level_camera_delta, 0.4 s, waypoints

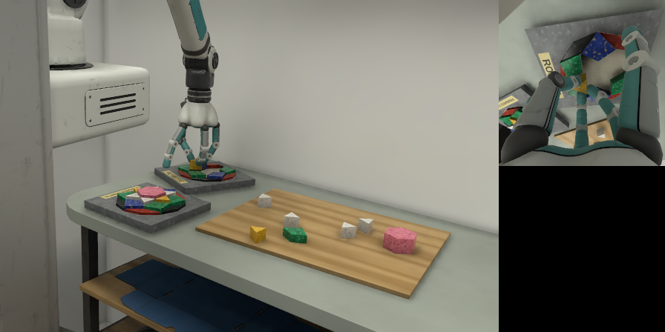R -113 353 1286, 0 100 0, 89 0 -46, 14, tips 0 -14 146, 89 -29 146, 9 12 147, -10 13 147, -90 -29 145. Base. Camera 416, 2 27 96, 100 -7 0

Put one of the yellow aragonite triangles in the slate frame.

R499514499500499500486t500512493i500500500m491491493r508491493l500500500 B500500500
